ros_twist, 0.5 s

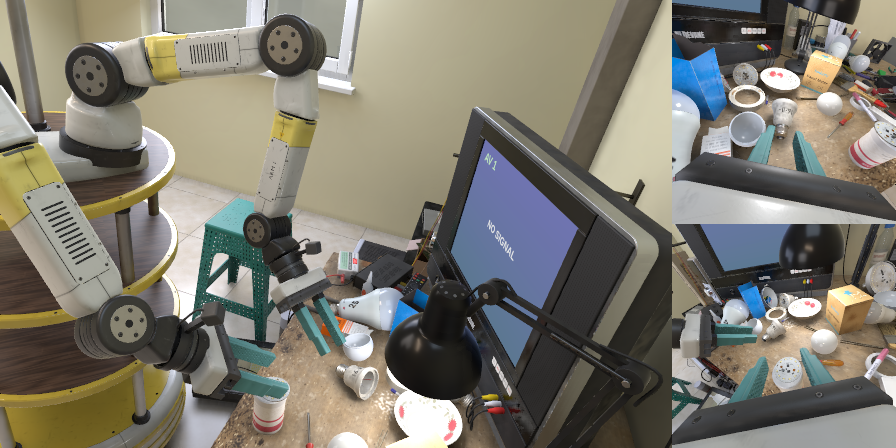R 671 307 781, 5 82 -57, 100 -6 0, 55. L 587 465 718, 78 25 -57, 30 -95 0, 32. Camera 1159 79 1371, -74 46 -49, 45 88 14

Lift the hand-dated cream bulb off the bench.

right_twist: {linear: {x: 0.002, y: 0.006, z: -0.016}, angular: {x: 0.00, y: 0.00, z: 0.00}}
right_gripper: {position: 0.055}
left_twist: {linear: {x: 0.013, y: -0.001, z: -0.008}, angular: {x: -0.06, y: 0.19, z: 0.08}}
left_gripper: {position: 0.032}
